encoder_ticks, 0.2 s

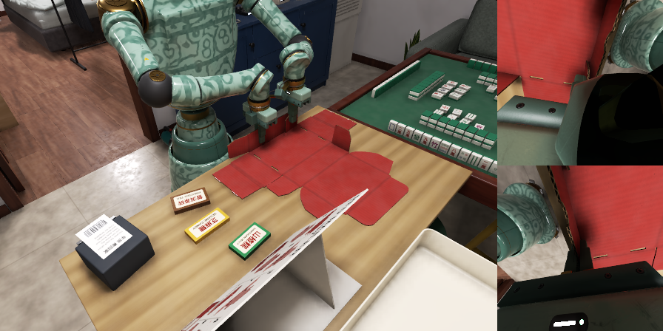R joints 79 18 -93 95 100 -99 21, 446 -36 812, 0 0 -100, 100 -4 0, 3. L joints 54 19 -54 98 101 -140 19, 468 96 838, 1 1 -100, -100 5 0, 0. Torso joints 296. Base. Camera 1080 -636 1442, -58 49 -65, 68 73 -5
2944,2253,988,3127,3185,924,2287,3,2661,2264,1429,3165,3203,458,2263,0,296,0,0,2048

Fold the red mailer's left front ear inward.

2942,2252,989,3122,3185,926,2289,0,2667,2263,1433,3148,3204,468,2246,0,297,0,0,2048
